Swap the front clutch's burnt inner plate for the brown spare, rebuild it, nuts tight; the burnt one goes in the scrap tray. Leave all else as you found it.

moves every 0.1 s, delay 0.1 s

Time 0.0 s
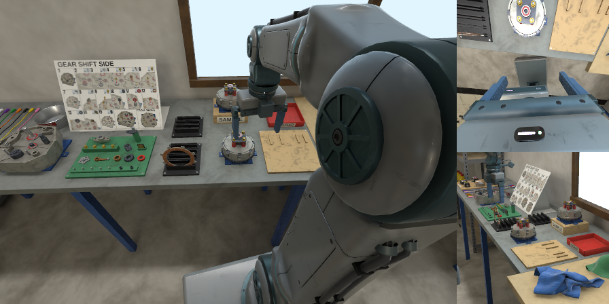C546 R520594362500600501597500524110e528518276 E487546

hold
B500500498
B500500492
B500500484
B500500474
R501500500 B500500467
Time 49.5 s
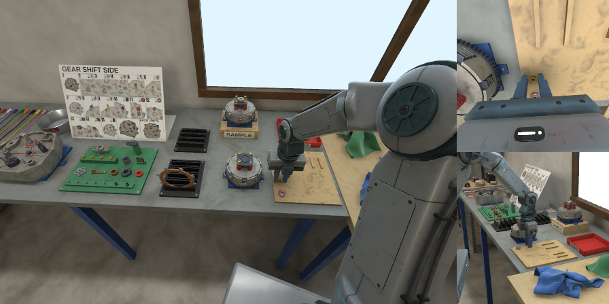C546 R546649361500600500600500495021e558531297 E521546

hold
R500498500
R500490500500503500500
R500479500500510500500
R500466500500524500500
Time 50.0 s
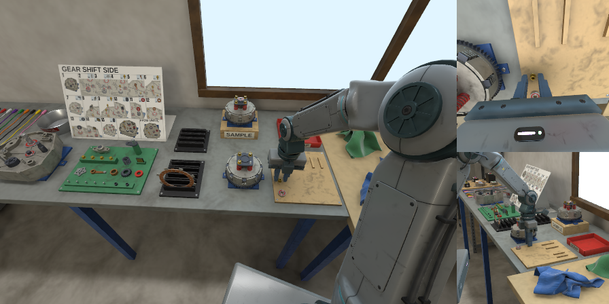C546 R546644361500600500599500489021e557529294 E521546

R499458500500538500500
R493457502500547500500
R486462505500551500500
R475472509500552500500
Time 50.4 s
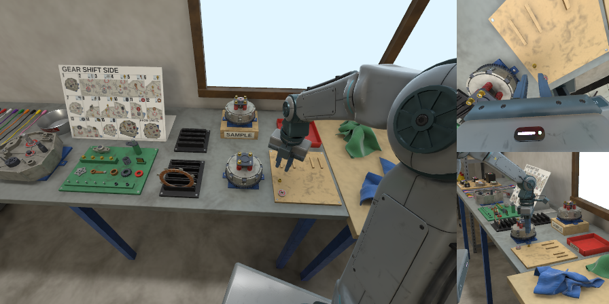C546 R543627362499600500572501431021e551525286 E521546

R464483512500552500500
R456493514499551500500
R452498516500550500500
R452500516500549500500
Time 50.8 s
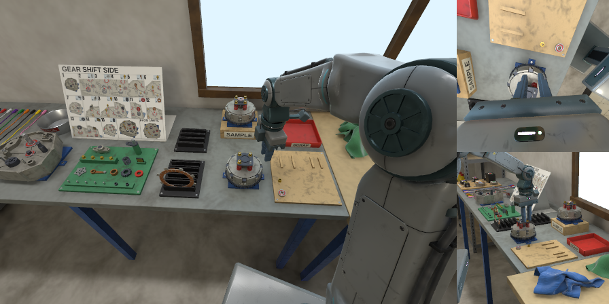C546 R525622368500600500505500400021e544527290 E521546

R456501514500545500500
R467501511500534500500
R478500507501522500500
R490500503501511500500
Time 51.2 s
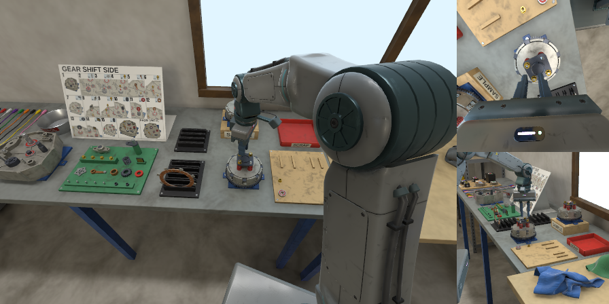C546 R510622373500600501455500411021e536530295 E521546

hold
R501500500500501500500
hold
hold
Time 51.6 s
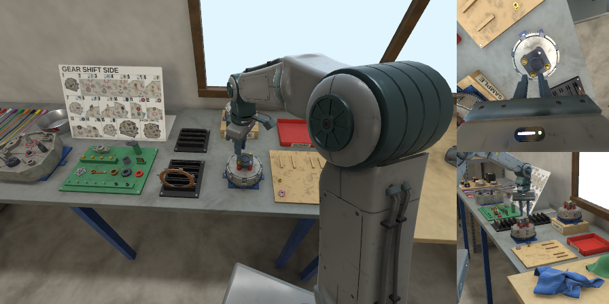C546 R510622373500600501451501413021e536530295 E521546

R500503500500504500500
R500506500500507500500
R500508500500505500500
R500507500
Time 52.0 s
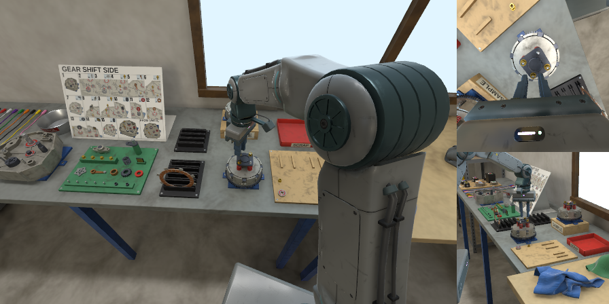C546 R510625373500600501446501416021e535530296 E521546

R500504500
R500502500
hold
R500500500500500500479
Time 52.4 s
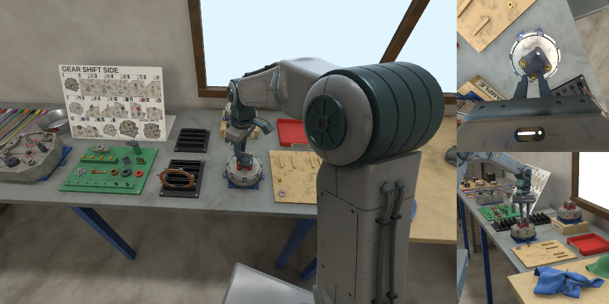C546 R510626373500600501446501416021e535531296 E521546

hold
hold
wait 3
R500500500500477500500
R500500500500454500500
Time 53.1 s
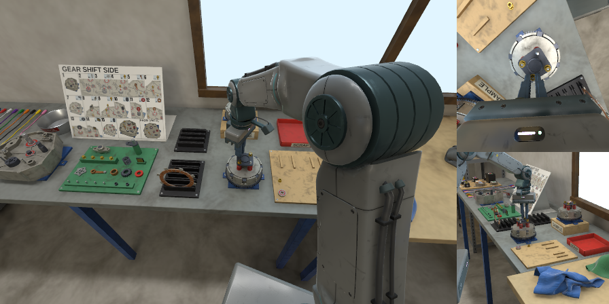C546 R509626373500600501449501414009e536531297 E521546

R500500500500444500500
R500500500500444500500e514501505
R500500500500444500500
R500500500500444501500
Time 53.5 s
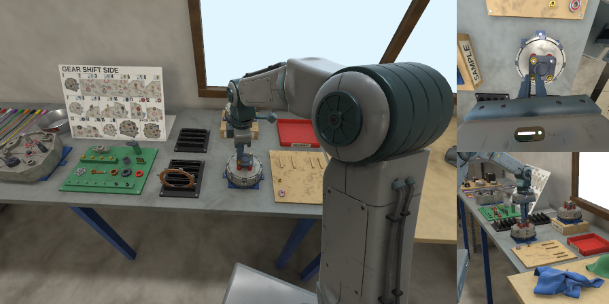C546 R509626373500600501528501404009e541531298 E521546

R500500500500443500500
R500500500500443500500
R500500500500444500500
R500500500500444500500
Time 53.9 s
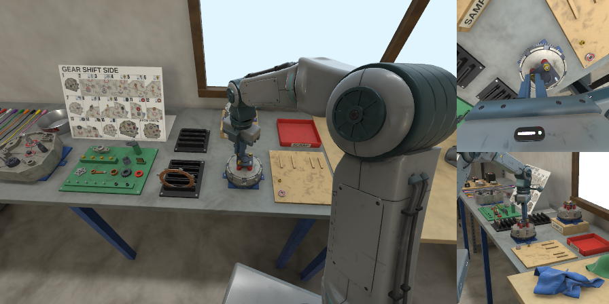C546 R509626373500600501590501457009e545532300 E521546

R500500500500444500500
R500500500500443500500
R500500500500443500500
R500500500500444500500e516505507
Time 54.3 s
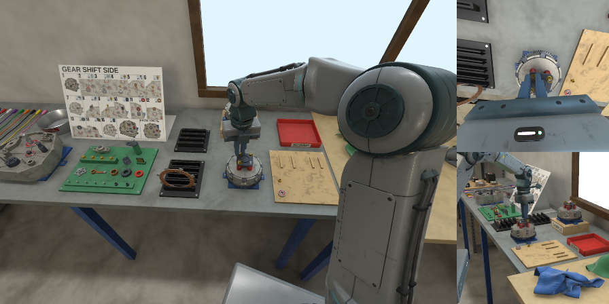C546 R509626373500600501592500538009e550533302 E521546

R500500500500444500500
R500500500500444500500
R500500500500444500500
R500500500500443500500
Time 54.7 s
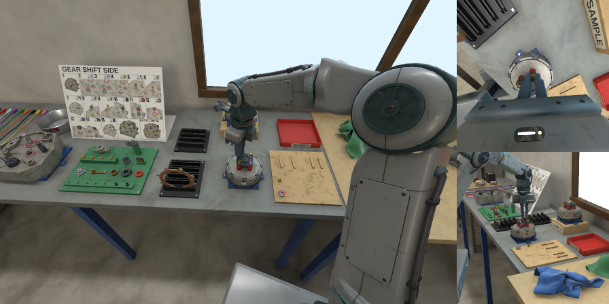C546 R509626373500600501534500594009e557536305 E521546

R500500500500443500500
R500500500500444500500e519511509
R500500500500444500500
R500500500500444501500
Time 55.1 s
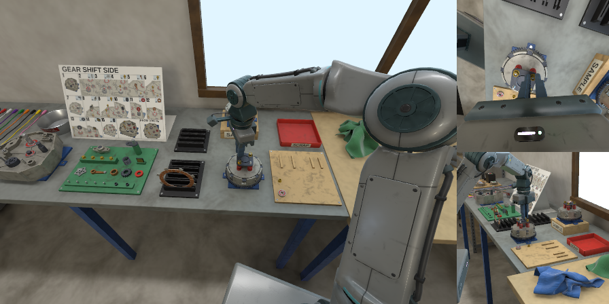C546 R509626373500600501452500588009e564540309 E521546

R500500500500444501500
R500500500500445500500
R500500500500451500500
R500500500500461500500
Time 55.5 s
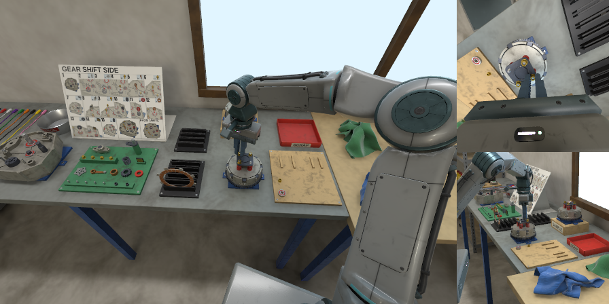C546 R509626373500600501403500525009e570545313 E521546

R500500500500478500500
hold
hold
R500500500500500500512
